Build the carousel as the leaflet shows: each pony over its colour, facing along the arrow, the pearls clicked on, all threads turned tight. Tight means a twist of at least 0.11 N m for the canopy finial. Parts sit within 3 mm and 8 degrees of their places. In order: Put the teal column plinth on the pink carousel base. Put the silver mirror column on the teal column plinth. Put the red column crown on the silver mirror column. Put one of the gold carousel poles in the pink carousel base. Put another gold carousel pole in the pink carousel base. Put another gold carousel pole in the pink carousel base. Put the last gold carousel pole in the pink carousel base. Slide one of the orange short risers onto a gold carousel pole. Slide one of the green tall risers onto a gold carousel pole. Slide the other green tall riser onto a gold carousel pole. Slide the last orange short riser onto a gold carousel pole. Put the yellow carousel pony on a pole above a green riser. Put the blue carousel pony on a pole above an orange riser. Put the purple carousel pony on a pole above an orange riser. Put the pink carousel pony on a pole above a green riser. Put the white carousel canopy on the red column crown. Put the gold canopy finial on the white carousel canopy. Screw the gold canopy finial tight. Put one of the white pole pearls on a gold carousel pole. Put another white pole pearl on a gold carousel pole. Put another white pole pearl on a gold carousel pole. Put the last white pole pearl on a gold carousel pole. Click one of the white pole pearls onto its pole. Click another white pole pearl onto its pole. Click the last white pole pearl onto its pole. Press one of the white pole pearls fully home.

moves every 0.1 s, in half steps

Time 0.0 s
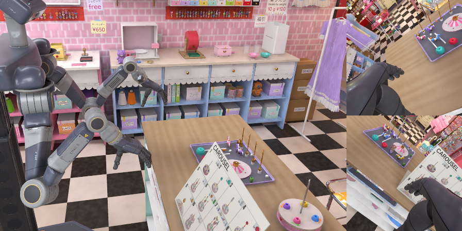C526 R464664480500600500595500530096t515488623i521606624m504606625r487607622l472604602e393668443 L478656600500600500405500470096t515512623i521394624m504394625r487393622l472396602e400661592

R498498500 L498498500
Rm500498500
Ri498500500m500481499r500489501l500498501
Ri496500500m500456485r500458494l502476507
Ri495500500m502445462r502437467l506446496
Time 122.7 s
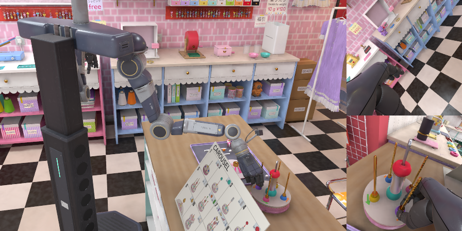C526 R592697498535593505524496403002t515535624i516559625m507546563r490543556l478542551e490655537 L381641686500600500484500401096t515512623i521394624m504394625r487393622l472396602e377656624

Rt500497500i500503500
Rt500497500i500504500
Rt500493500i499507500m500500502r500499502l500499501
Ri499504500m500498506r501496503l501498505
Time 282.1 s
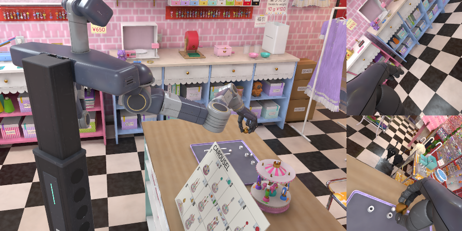C526 R593677573500600500600500506019t516529624i523564625m506563625r490543556l478542551e541623499 L389658645500600500484500401096t515512623i521394624m504394625r487393622l472396602e385673582

R507462406500476500500e495486396
R507464406500476500500
R509464406500478500500
R511464406500478500500
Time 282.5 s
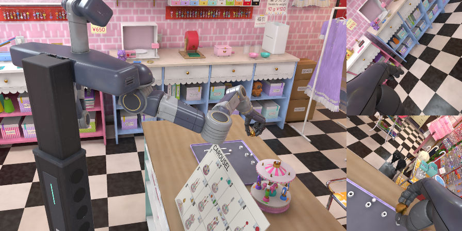C526 R596669552501600500597499524019t516529624i523564625m506563625r490543556l478542551e538621476 L389658645500600500484500401096t515512623i521394624m504394625r487393622l472396602e386673583

R508466404500476500500e468488416
R508470404500476502500e465486422
R508470404500476502500e462492431
R508470404500476500500e459496437
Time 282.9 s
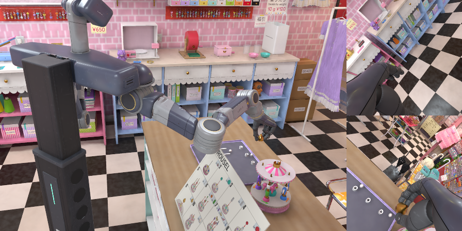C526 R598663531500600500591500541019t516529624i523564625m506563625r490543556l478542551e530619458 L389658645500600500484500401096t515512623i521394624m504394625r487393622l472396602e386673582

R508472404500476500500e458498443
R510474402500476500500e461498453
R508476402500476500500e464500461
R509480408500478500500e469502470
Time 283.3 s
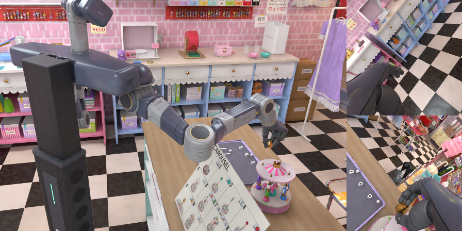C526 R601657509500600501582500557019t516529624i523564625m506563625r490543556l478542551e521619446 L389658645500600500484500401096t515512623i521394624m504394625r487393622l472396602e386673583

R508484414500478500500e477502479
R505490422500480500500e484502486
R505496435498484500500
R503506449498488498500
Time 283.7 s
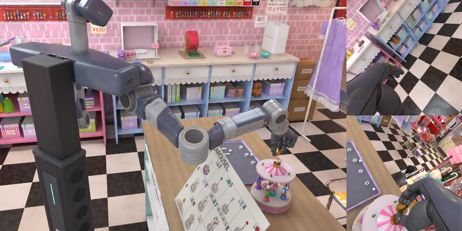C526 R603656493500600500574500567019t516529624i523564625m506563625r490543556l478542551e517619443 L389658645500600500484500401096t515512623i521394624m504394625r487393622l472396602e385673582

R501514465500492498500
R499508482500496500500
hold
hold
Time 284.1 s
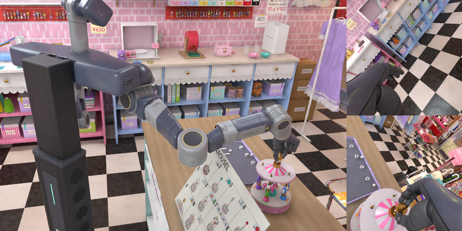C526 R603658490500600501572500569019t516529624i523564625m506563625r490543556l478542551e516621443 L389658645500600500484500401096t515512623i521394624m504394625r487393622l472396602e385673582

R496498501
hold
hold
Rt499511497i499494498
R496498501
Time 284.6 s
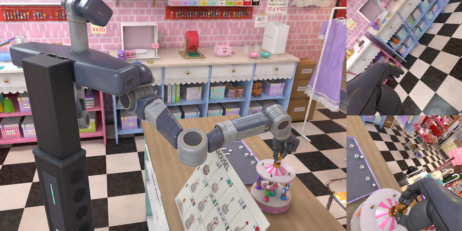C526 R603658490500600500572500569019t515529624i523564625m506563625r490543556l478542551e516621443 L389658645500600500484500401096t515512623i521394624m504394625r487393622l472396602e385673582

hold
hold
hold
R496500499502500498500
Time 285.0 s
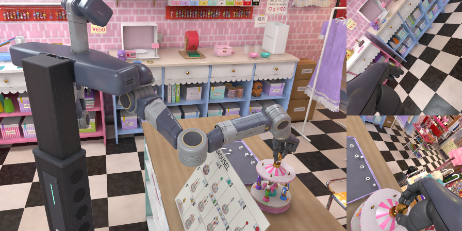C526 R603658490500600500572500569019t514529624i523563625m506563625r490543556l478542551e516621442 L389658645500600500484500401096t515512623i521394624m504394625r487393622l472396602e385673582

R496504501501500496500
R496504501
R496504499
R496504499
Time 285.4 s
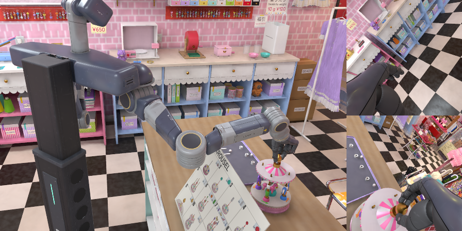C526 R603660490502600501572498569019t514529624i523563625m506563625r490543556l478542551e514623442 L389658645500600500484500401096t515512623i521394624m504394625r487393622l472396602e385673582

R498506500
R498504500
R498504500498500502500
R498504500
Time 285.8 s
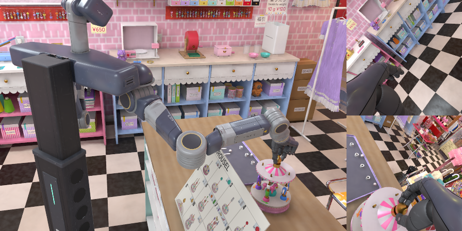C526 R603662490500600500572500569019t514529624i523563625m506563625r490543556l478542551e515623442 L389658645500600500484500401096t515512623i521394624m504394625r487393622l472396602e385673582

R498502500500506502500
R496502501500538502500t501512497e489514495
R496500501498574500500e484544504
R496500501500592500500e494570527
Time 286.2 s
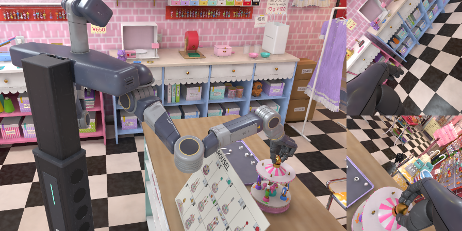C526 R603662490500600500592500538019t514529624i523563625m506563625r490543556l478542551e513628443 L389658645500600500484500401096t515512623i521394624m504394625r487393622l472396602e386673583

R498500500500600500500e511574549
R498500498500604500500
R496500499498604500500t503512497m500493497
R496500501498604500500
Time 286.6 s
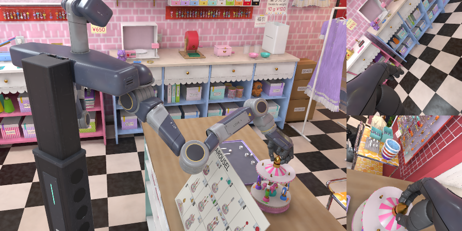C526 R603662490500600500593500462019t515529624i523564625m506563625r490543556l478542551e518637453 L389658645500600500484500401096t515512623i521394624m504394625r487393622l472396602e386673583

R496500501500602500500e559480560
R496498501500602500500
R496498501498602500500e559470576
R496498501498592502500
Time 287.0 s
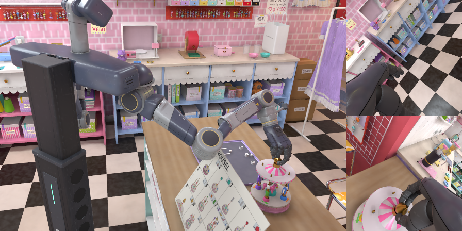C526 R603662490501600500540500408019t515529624i523564625m506562625r490543556l478542551e530633467 L389658645500600500484500401096t515512623i521394624m504394625r487393622l472396602e386673583

R496498501498580502500
R496500501500574502500e538446551
R496500501500576500500e540410541
R496500501498582500500e535406558
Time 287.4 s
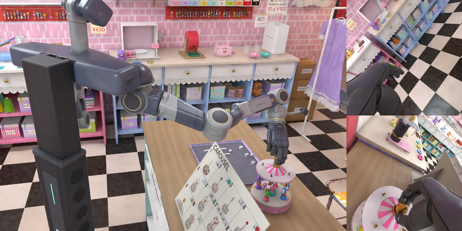C526 R603662490500600500482500402019t516529624i523564625m506562625r490543556l478542551e539620479 L389658645500600500484500401096t515512623i521394624m504394625r487393622l472396602e386673582

R496498499500562500500
R496498501502528500500e508478527
R496498499
R496498499t500511497
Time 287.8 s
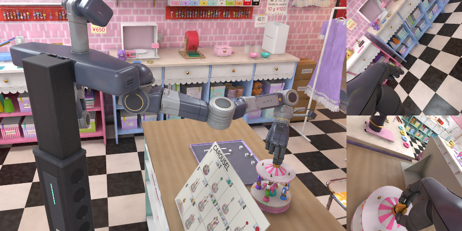C526 R603662490500600500462500407019t516529624i523564625m506562625r490543556l478542551e542612486 L390658645500600500484500401096t515512623i521394624m504394625r487393622l472396602e386673583

Rt500510498
Rt500505499i500497499m500497499
Rt500500499i500501500m500501500
Rt500499500i500502500m500502500
Rt500497500i500503500m500503500
Rt500496500i500504500m500504500
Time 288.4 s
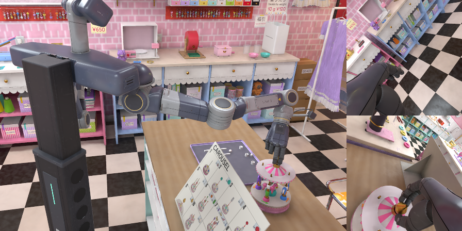C526 R603662490500600500462500407024t516527624i524567625m506565625r490543556l478542551e542612486 L389658645500600500484500401096t515512623i521394624m504394625r487393622l472396602e386673583

Rt500494500i500506500m500507500r500498502l500499502
Ri500504500r500499504l500499503
Rt499498500r500498507l501498506
Rl501500504
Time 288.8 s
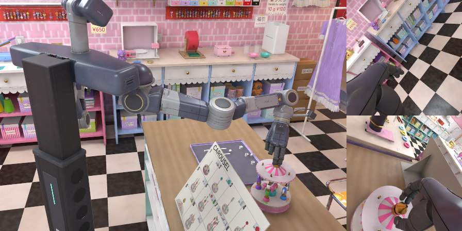C526 R603662490500600500462500407035t515522624i524571625m506571625r490541561l478540555e542612486 L389658645500600500484500401096t515512623i521394624m504394625r487393622l472396602e386673583

Rr500500504l500500502
R498498498500478500500r500500502l500500502
R498498498500444498500r500500502
R498498498500422498500
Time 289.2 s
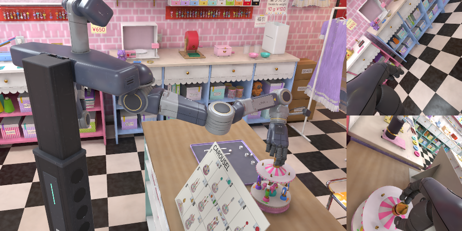C526 R603662490500600500490500401035t515522624i524571625m506571625r490541565l478540558e540614479 L390658645500600499484500401096t515512623i521394624m504394625r487393622l472396602e386673583

R496496499500410500500r500500502l501500501e470504415
R496498501500402500500r500499501
R496498501500398500500l500500501e453496410
R496498501500398500500l500499501
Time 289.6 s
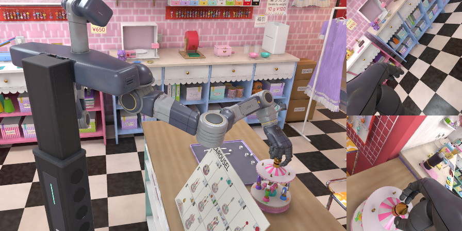C526 R603662490500600500561500421035t515522624i524571625m506571625r490540566l478540559e531615459 L389658645500600500484500401096t515512623i521394624m504394625r487393622l472396602e386673582

R496496501502398500500
R498498500502398500500e437504428
R498498500502400500500
R498498500500404500500e449504455
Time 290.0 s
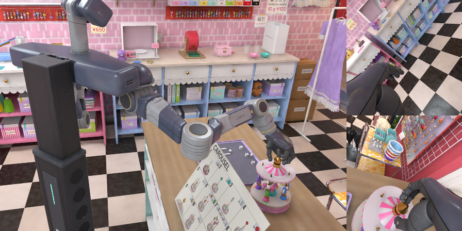C526 R603662490499600500599501486035t515522624i524571625m506571625r490540566l478539559e518616443 L389658645500600500484500401096t515512623i521394624m504394625r487393622l472396602e386673583

R498496500502414498500e463498469
R500496498502426500500e476526487
R500496498502428500500
R498500500502424500500
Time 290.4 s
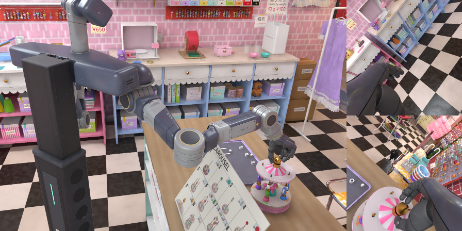C526 R603662490500600500590500543035t515522624i524571625m506571625r490540566l478539559e513620440 L389658645500600500484500401096t515512623i521394624m504394625r487393622l472396602e386673583

R498498498500420500500
R498498498500414500500
R498498500500410498500
R498498500500408498500
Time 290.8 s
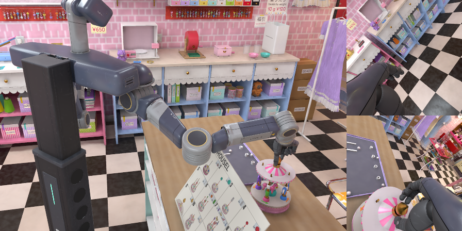C526 R603662490500600500545500589035t515522624i524571625m506571625r490540566l478539559e519622446 L389658645500600500484500401096t515512623i521394624m504394625r487393622l472396602e386673583

R498498500500412498500
R498498500500420500500
R496496499500450500500
R496494499500482498500
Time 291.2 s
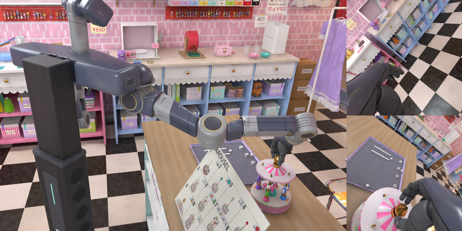C526 R603662491500600501499499600035t515522624i524571625m506571625r490540566l478539559e532617460 L390658645500600499484500401096t515512623i521394624m504394625r487393622l472396602e386673583

hold
hold
hold
R498500498
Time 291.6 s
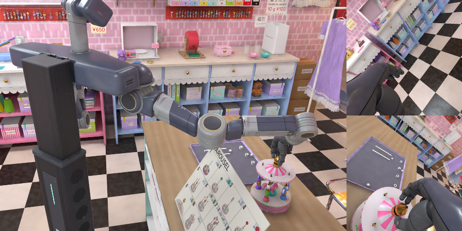C526 R603662490500600500499500600035t515522624i524571625m506571625r490540566l478539559e532616460 L389658645500600500484500401096t515512623i521394624m504394625r487393622l472396602e386673583

hold
hold
Rt500505500i500496500m500496500
hold
Rt500505500i500496500m500496500
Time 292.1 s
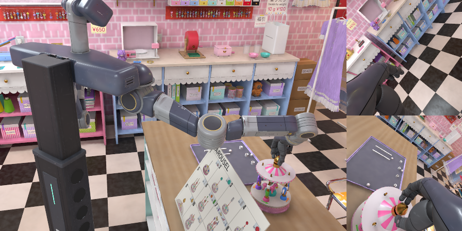C526 R603662490500600500499500600028t515525624i524569625m506568625r490540566l478539559e532616460 L389658645500600500484500401096t515512623i521394624m504394625r487393622l472396602e386673583

Rt500504500i500496500m500496500
Rt500504500i500496500m500496500
Rt500499500i500496500m500496500
Rt500499500i500496500m500498500
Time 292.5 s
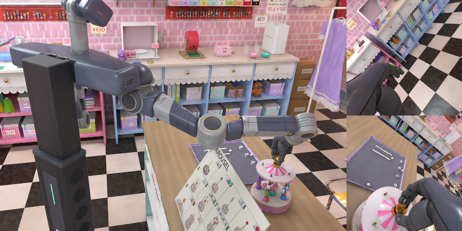C526 R603662490500600500499500600022t515528625i524564625m506565625r490540566l478539559e532616460 L389658645500600500484500401096t515512623i521394624m504394625r487393622l472396602e386673583

Ri500495500m500501500
Rt500503500i500499500m500499500
Rt500508498i499499499m500497499r500500499l500500499
Rt500507498r500500497l501500497
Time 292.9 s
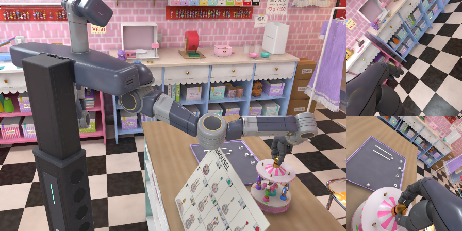C526 R603662490500600500499500600020t515528624i523563625m506564625r490540565l478539559e532616460 L389658645500600500484500401096t515512623i521394624m504394625r487393622l472396602e386673583

Ri500498499
R498498500500516500500t500506499i500496499m500496499r500500497l501501497e489502481
R498498500500548500500t500507498r500500497l501500498
R496498499500574500500l500500498
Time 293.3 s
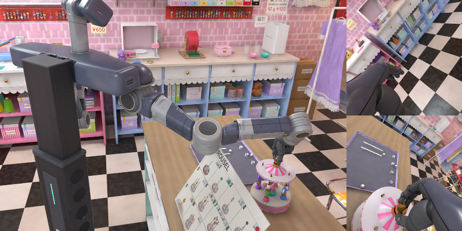C526 R603662490500600500523500597020t515529624i524563625m506564625r490540561l479539555e528618454 L389658645500600499484500401096t515512623i521394624m504394625r487393622l472396602e386673583

R496498499500586500500t501508498r500500497l500500498e436524434
R498498498500590500500t501508498m500495498l500501498
R498498498500592500500t501509498i499496499r500501497l500501498
R496498501500590500500t501510498i499495499m500494498l500501498e467520479
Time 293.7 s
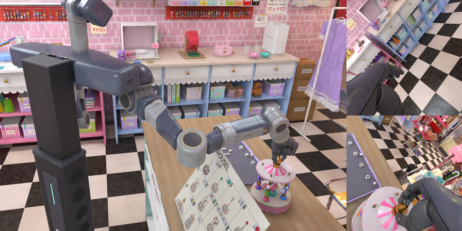C526 R603662490499600499579501561019t515529624i524563625m506564625r490540558l479540553e515622442 L389658645500600500484500401096t515512623i521394624m504394625r487393622l472396602e386673582

R496498501500590500500e485550506
R498498500502594500500m500494497r500501499l500501499e501572532
R498498500500600500500i499495498e519566550
R496498499498604500500
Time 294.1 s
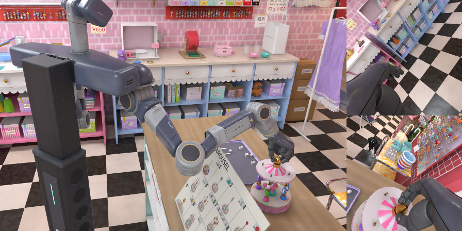C526 R603662490500600500600500493019t515529624i524562625m506564625r490541557l478541551e514635447 L389658645500600500484500401096t515512623i521394624m504394625r487393622l472396602e386673583

R496498499498604500500r499501499
R498498498500604500500
R498498498500604502500e564472564
R496496499498604502500 L496500499
